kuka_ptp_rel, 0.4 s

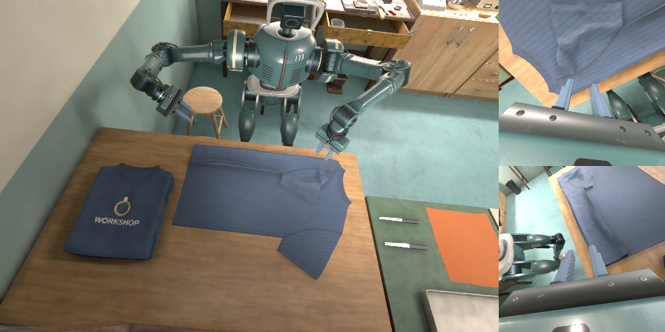R joints 42 84 -26 95 -46 89 -58, 403 -360 975, 12 75 -65, 96 -25 -12, 28. L joints 119 34 -114 89 -66 84 3, 499 172 932, -1 0 -100, -71 -70 0, 32. Torso joints 267. Base. Camera 1053 -141 1663, -54 3 -84, -5 100 7

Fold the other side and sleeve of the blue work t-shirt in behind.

R: PTP_REL {A1 19.83, A2 -9.72, A3 -21.11, A4 -2.69, A5 -2.27, A6 0.55, A7 -1.51}
L: PTP_REL {A1 0.09, A2 -0.01, A3 0.04, A4 -0.03, A5 0.06, A6 0.10, A7 -0.01}
SET_torso({t1 -0.9})
